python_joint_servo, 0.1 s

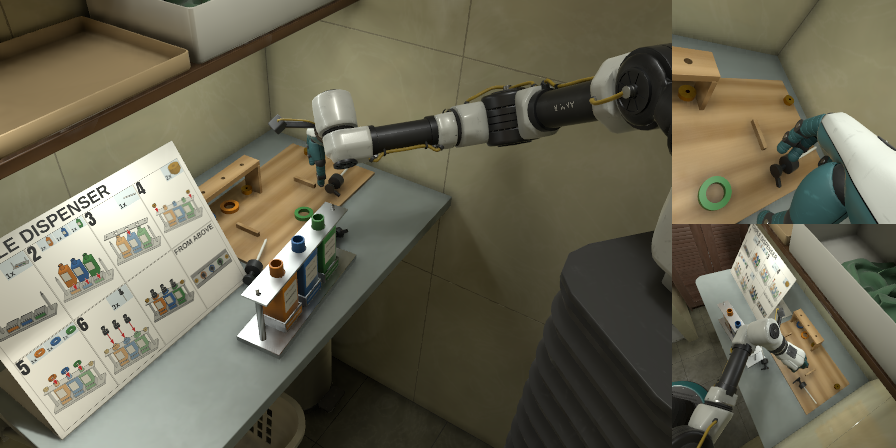R joints -1 56 86 17 -89 95, 341 -663 119, 1 -3 -100, -11 -99 3, 61, tips 15 9 124, 24 85 125, 6 84 126, -10 40 66, -22 39 59. Torso joints 449. Base. Camera 580 337 808, -21 -75 -63, -96 27 0
arm.servo_j([-0.018, 0.980, 1.504, 0.299, -1.553, 1.657])
arm.gripper.move(0.061)
arm.move_thumb(0.015, 0.009, 0.124)
arm.move_index(0.024, 0.085, 0.125)
arm.move_middle(0.006, 0.084, 0.126)
arm.move_ring(-0.010, 0.040, 0.066)
arm.move_little(-0.022, 0.039, 0.059)
torso.move(0.449)
base.move(0.000, 0.000, 0.000)

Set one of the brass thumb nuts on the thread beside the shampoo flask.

arm.servo_j([-0.015, 0.968, 1.463, 0.267, -1.531, 1.698])
arm.move_middle(0.006, 0.085, 0.126)
arm.move_ring(-0.010, 0.040, 0.065)
